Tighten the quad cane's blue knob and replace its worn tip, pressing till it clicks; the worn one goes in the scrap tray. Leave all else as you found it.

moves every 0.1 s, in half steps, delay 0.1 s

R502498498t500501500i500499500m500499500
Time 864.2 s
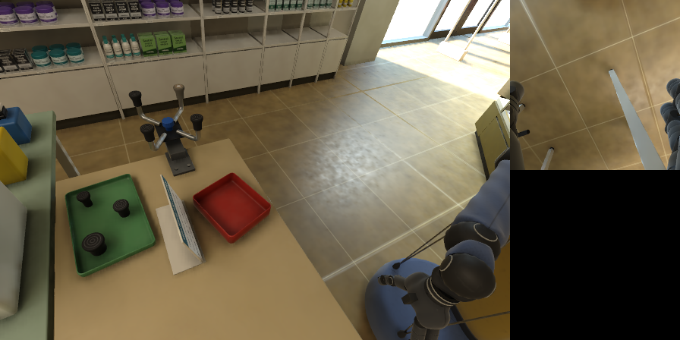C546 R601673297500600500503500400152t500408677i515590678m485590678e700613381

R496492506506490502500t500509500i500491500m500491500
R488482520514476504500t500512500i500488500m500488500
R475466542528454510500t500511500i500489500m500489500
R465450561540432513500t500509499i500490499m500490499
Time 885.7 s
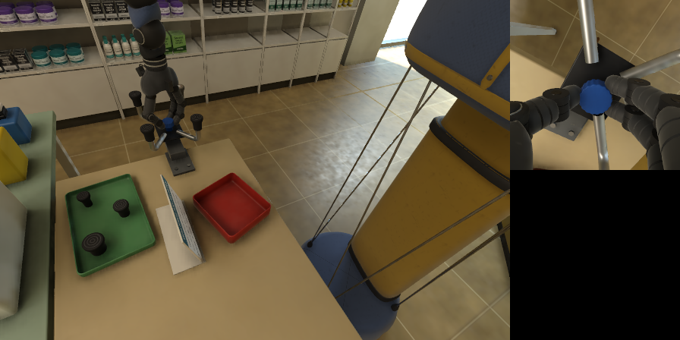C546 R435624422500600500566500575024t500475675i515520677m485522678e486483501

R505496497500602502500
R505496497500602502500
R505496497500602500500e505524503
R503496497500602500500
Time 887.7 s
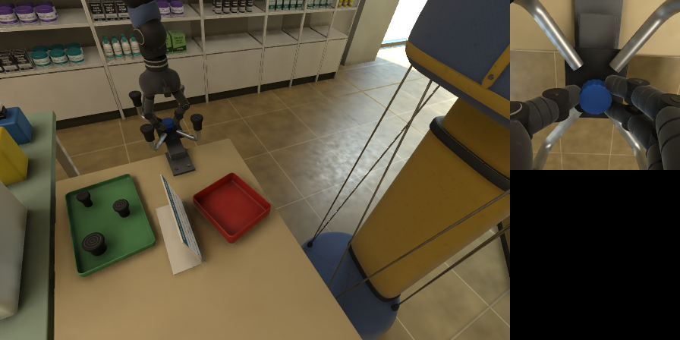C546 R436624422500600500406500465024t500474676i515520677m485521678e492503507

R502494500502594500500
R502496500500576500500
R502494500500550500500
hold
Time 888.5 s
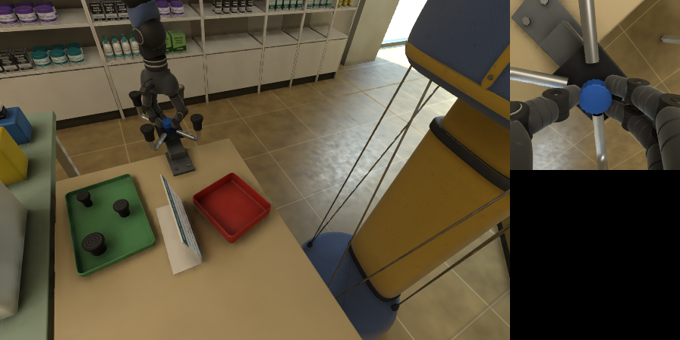C546 R436624422500600500405500531024t500474676i515520677m485521678e494507507

R504496501502492500500t500499500i500499500m500499500
R502496500500494500500t500498500i500501500m500501500
R502496500500496500500t500497500i500502500m500503500
Rt500497500i500504500m500504500
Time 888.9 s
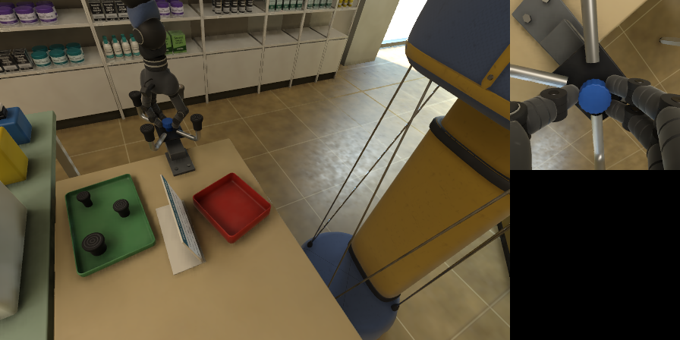C546 R435624422500600500404500528028t500471676i515521678m485523678e494507507

R504496499500494500500t500493500i500511500m500511500
R504496499500472500500t500492500i500513500m500509500e497494497
R502496499500446500500t500496500i500509500
R503496497500422500500
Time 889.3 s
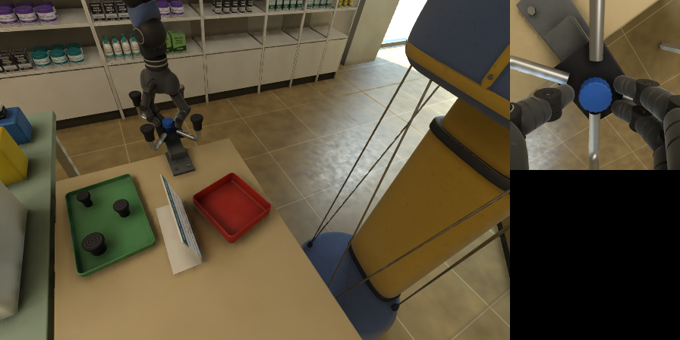C546 R436624423500600500401500515045t500464676i515532678m485532678e494506507

R503498497500406500500e493484496
R502496499500400500500
R502496499500400500500
R502496499500400500500e493484494
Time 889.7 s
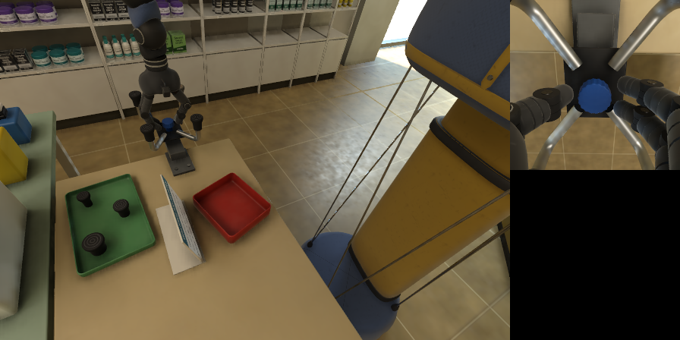C546 R436624422500600500413500451046t500464676i515534678m485533678e492503507

R502496499500400498500
R502496499500400498500
R502498499500398500500
R504498501500400500500e495484497
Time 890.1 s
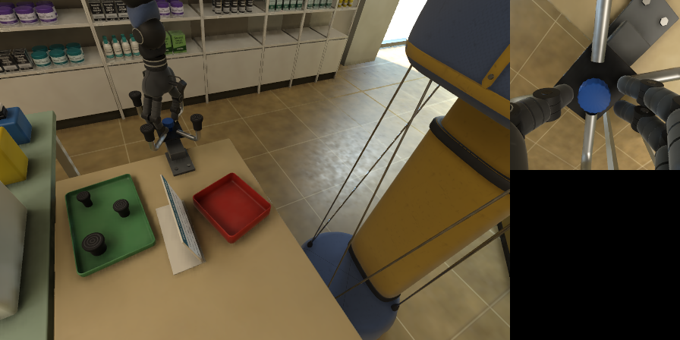C546 R436624422500600500468500405046t500464676i515534678m485533678e491499506

R504496501500400500500
R502496499500400500500e490476491
R503498497500400500500
R502496499500400500500t500501501
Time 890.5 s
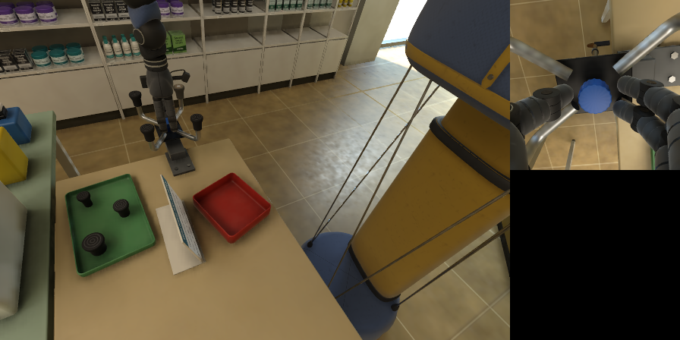C546 R436624422500600500539500408046t500464676i515534678m485532678e490495505

R502496499500398500500
R502496499500398500500e492482490
R502496499500400500500
R502496499500400500500
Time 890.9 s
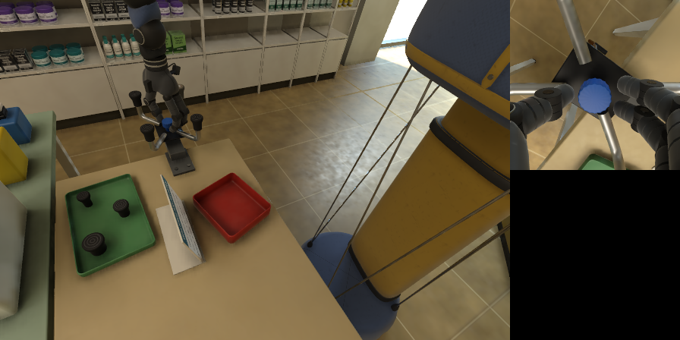C546 R436624422500600500590500457045t500465677i515534678m485533678e488491504

R502498499500400500500e492482490
R502498499500400500500
R502496499500400500500
R504498499500400500500e492480490
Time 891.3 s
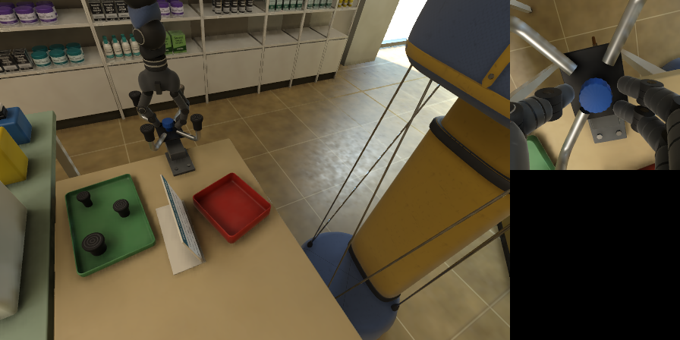C546 R436625422500600500596500528045t500465677i515534678m485533678e487486502

R502496499500398500500
R502496499500400500500
R502494499500400500500
R502498499500398500500e491478486
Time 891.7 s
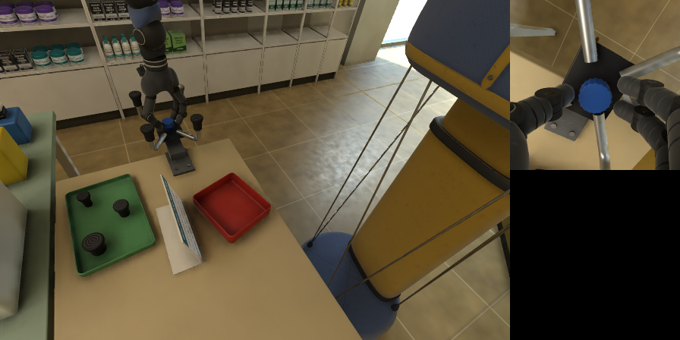C546 R436624422500600500553500585046t500465677i515534678m485533678e485482500

R502496499500396500500t500503499i500499500m500499500
R504498499500396500500t500506499i500496500m500495500
R504498499500396500500t500505500e490474483
R502498499500404500500t500504500i500496500e494492490
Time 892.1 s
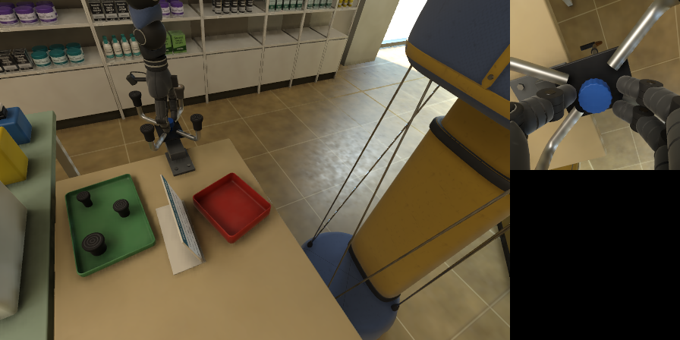C546 R436624422500600500481500598040t500469676i515532678m485531678e484476498

R500496498500418500500t500504500i500496500m500496500e499508498
R504498499500446500500t500505500i500496500m500496500
R502496500500476500500t500499500i500496500m500496500
Rt500499500i500496500m500496500
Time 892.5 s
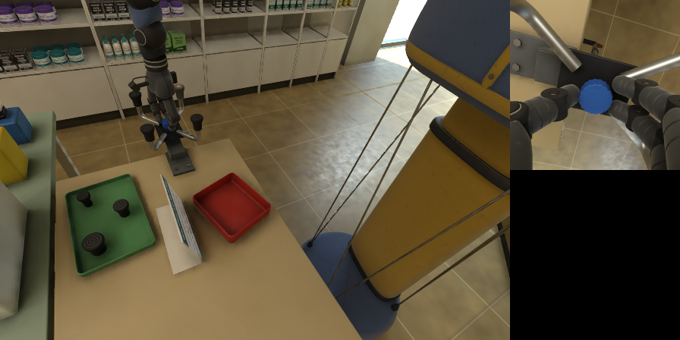C546 R436625422500600500436500577031t500473677i515528678m485526678e484475497

Ri500496501m500496501
Ri500496501m500496501
Ri500496500m500495500
R503496497500516500500i500494500m500500499
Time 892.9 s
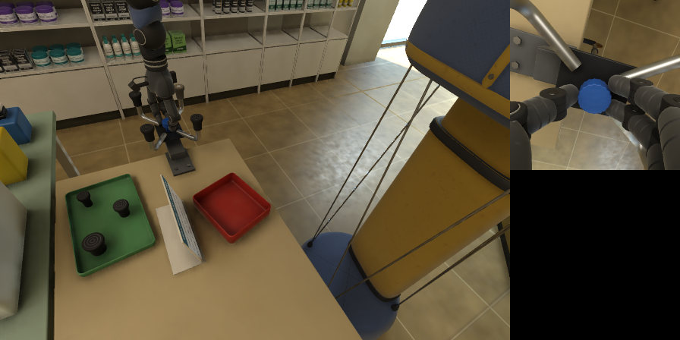C546 R436624422500600500436500577030t500471677i515523678m485522679e483475497

R503496497500544500500i500494500
R504498499500570500500t500501500i500499500m500497499
R504498499502590500500t500514496i500490496m500486496
R506498499502600500500t500526490i500482492m500477492
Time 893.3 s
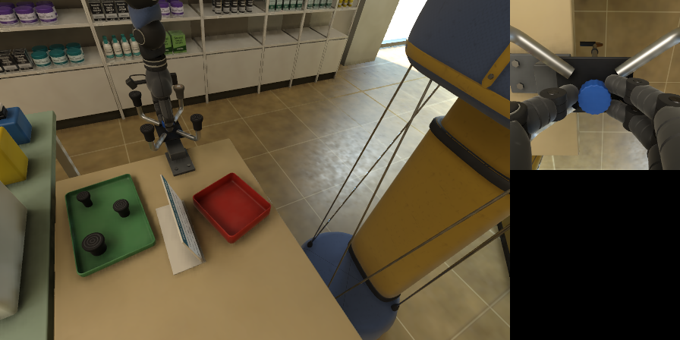C546 R435624422500600500467500594028t500471677i515520679m485523678e484477498

R505498497500602502500t500532485i500476489m500473489
R505496497500602502500e508526510
R505496497500604500500t500531486i500476489m500473489
R505496497500604500500
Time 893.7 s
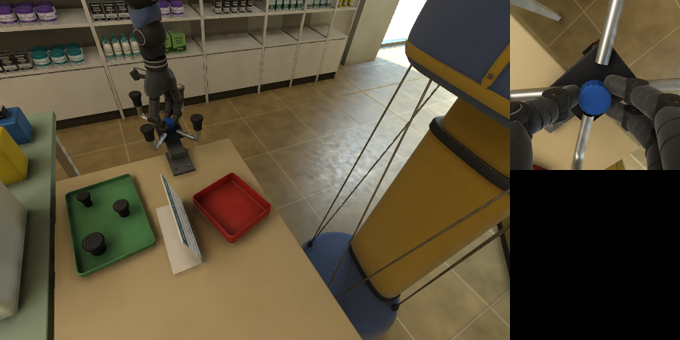C546 R435625422500600500538500592023t500474676i515519678m485521678e486483501

R505496497500602502500e506526508
R505496497500602502500
R505496497500602502500
R503496497500604502500
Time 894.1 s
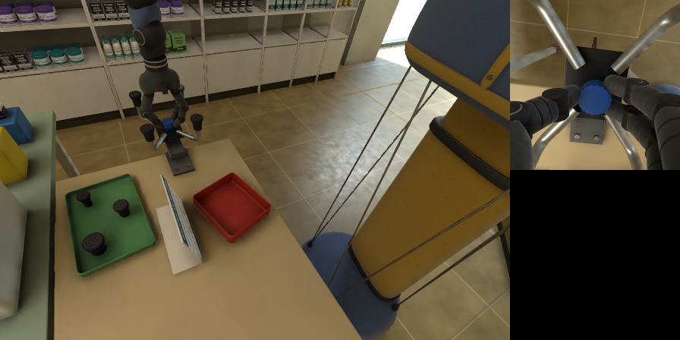C546 R436625423500600500591500543023t500474676i515519678m485521678e487487503

R503496497500600500500e505524503
R503496495500596500500e502512500
R503494495500592502500e499504498
R503494497501596502500
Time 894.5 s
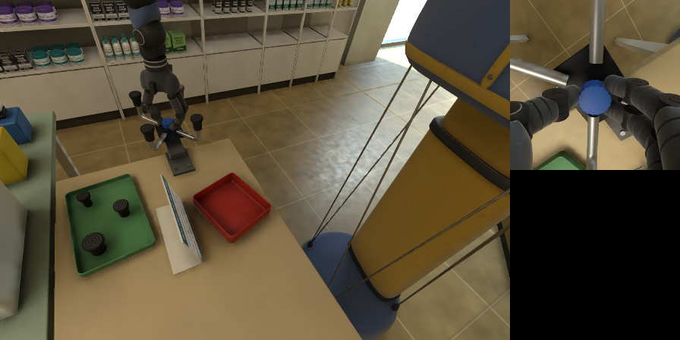C546 R436625423501600500598499482023t500474676i515519678m485521678e489491504

R501494496500600502500
R501494496500602502500e505520503
R501494496500602502500
R501494496502602500500
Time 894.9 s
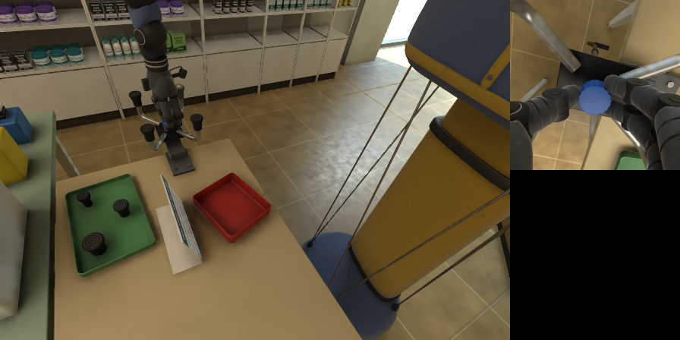C546 R436625423500600500556500417023t500474676i515519678m485521678e490494505

R501494496502602500500
R500494498502602500500e506522501
R500494498500602502500
R500494498501602502500e504516501
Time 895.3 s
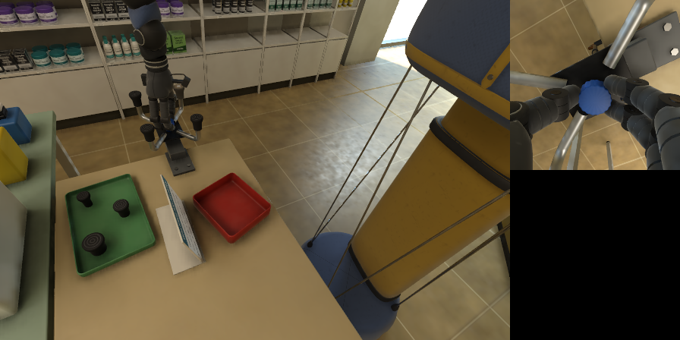C546 R436625422500600500485500401023t500474676i515519678m485521678e491499506

R500494498502602500500
R500494498500602500500
R500494500500604500500i500477490m500472488e504520499
R502494500500604500500
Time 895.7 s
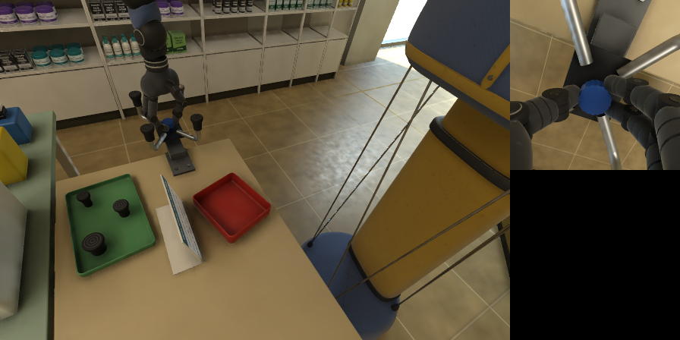C546 R436625422500600500423500437023t500474676i515519677m485521678e492503507

R502494500502602500500
R502494500502600500500e502514499
R502494500500590500500
R504494501500572500500
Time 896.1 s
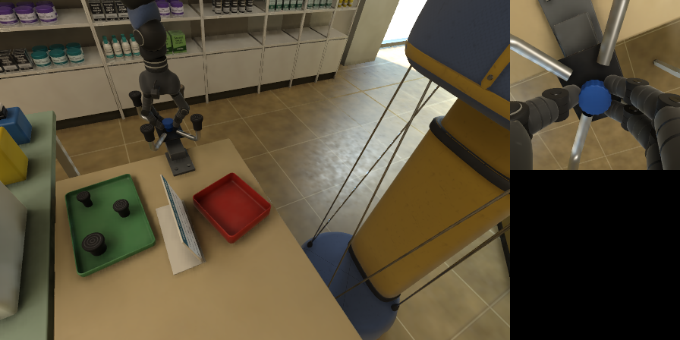C546 R436625422500600500400500504023t500474676i515519678m485521678e493506507

R504494501500544500500
R504494501500520500500
hold
hold
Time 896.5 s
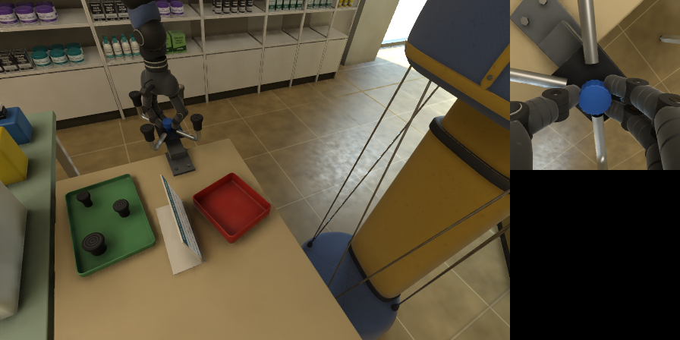C546 R435625422500600500405500532023t500474676i515519678m485521678e494508507

R504494501500494500500t500528488i500479492m500475490
R504494501500490500500t500513496i500490497m500488496
Rt500499500i500501500m500500501
Rt500498500i500502500m500502500
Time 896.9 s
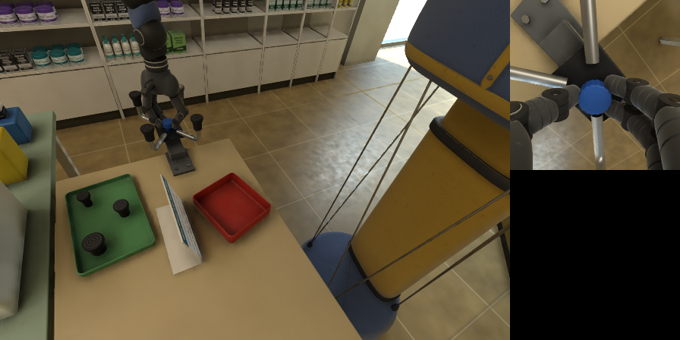C546 R435625422499600500404499529024t500473676i515519678m485521678e494508508

Rt500497500i500503500m500503500
R504496501500494498500t500497499i500503499m500503499
R502498499500472498500t500491500i500512499m500511499
R502498499500446500500t500491500i500513499e493490494
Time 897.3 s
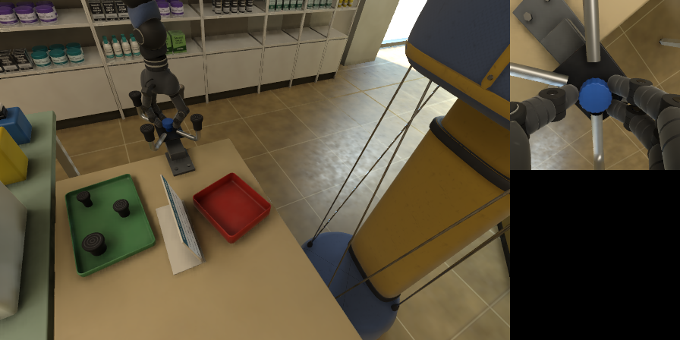C546 R436624422500600500403500525032t500470676i515524678m485525678e494508508

R502496499500420500500t500496501i500511500m500507500
R502496499500406500500t500501501i500504501
R503498497500400500500i500500501m500502501
R502498499500400500500t500501500e491482494
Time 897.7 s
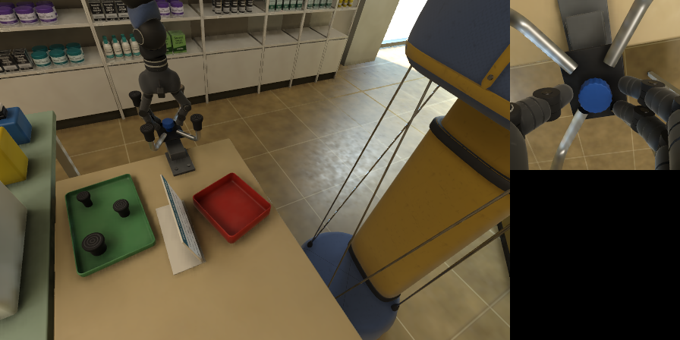C546 R436625422500600500405500468047t500464677i515535678m485533678e493505507

R502496499500400500500
R502496499500400500500i500499500
R506498499500400500500
R506500499502400500500e492486492
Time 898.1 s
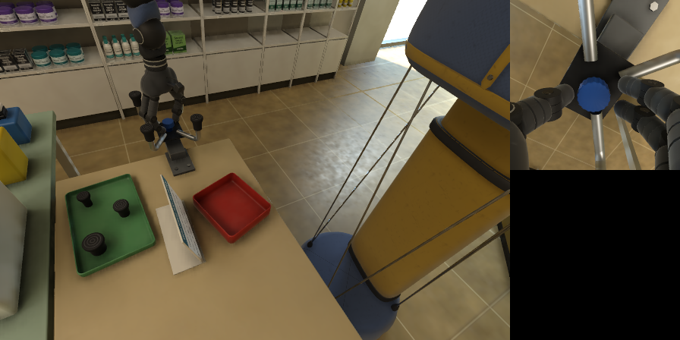C546 R435624422500600500450500413046t500465677i515534678m485534678e492501507

R504500499502400499500i500499500
R503498497500400498500
R502498499500400500500e493484494
R504500501500400500500
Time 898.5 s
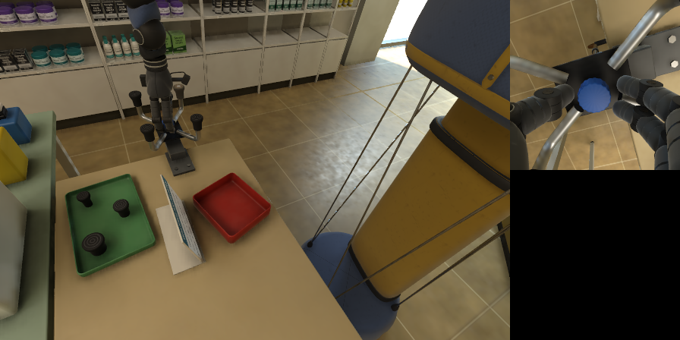C546 R436624422500600500511500401045t500465676i515534678m485532678e490498506

R504498499500398500500
R504498499500398498500m500503501e492480492
R504500499502400500500m500499500
R502500499502400500500t500505500i500496500m500495500
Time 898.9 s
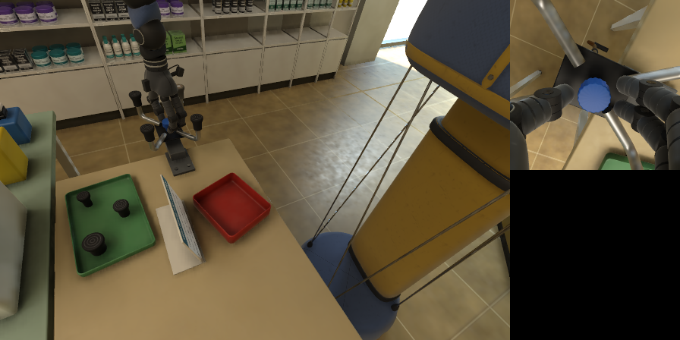C546 R436624422500600500580500440046t500465676i515533678m485533678e489493505

R504500499500400500500
R502498499499406498500i500495500m500495500e494484492
R502498499500418498500t500504500i500496500m500495500
R502496499500440500500t500504500i500496500m500495500
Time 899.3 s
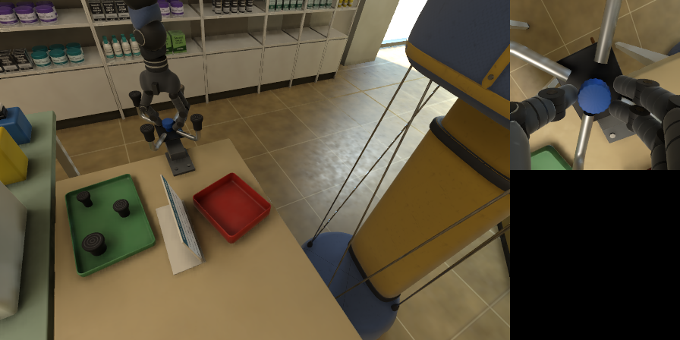C546 R436625422500600500600500498036t500469676i515530678m485527678e488490504

R502498499500470500500t500504500i500496500m500495500
R502496499t500499500i500496500m500496500
Ri500496500m500501500
Ri500496500
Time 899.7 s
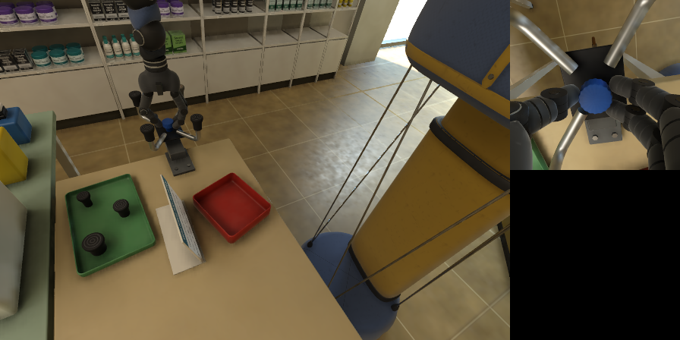C546 R436625422500600500597499525030t500471677i515524678m485523678e487488503

Ri500496500m500501500
R502496499500512502500i500501500
R502496499500538502500t500509497i500494498m500493498
R502498499500564500500t500516495i500489496m500488496e503514503
R502498499500586500500t500516495i500488496m500487496
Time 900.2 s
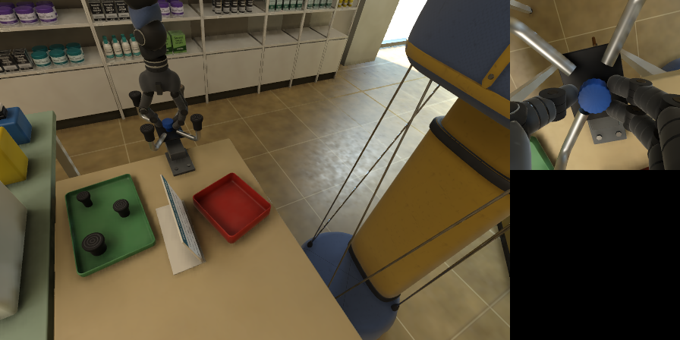C546 R436625422500600500599500514029t500471676i515522678m485523678e488489503

R502496499500598500500t500518494i500486495m500486495
R504496499500602500500t500520492i500484494m500484494e505524503
R502496499500602500500t500524491i500482493m500482494
R504496499501602502500t500526489i500479492m500480492
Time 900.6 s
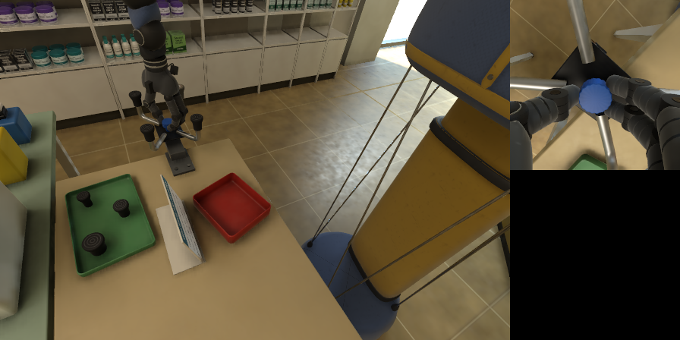C546 R436625422500600500586500449025t500473676i515521677m485521677e489493505

R504496499501602502500t500529487i500477491m500478491e505522503
R502496499500602500500
R502496499500602500500
R503496497500602500500e506522501
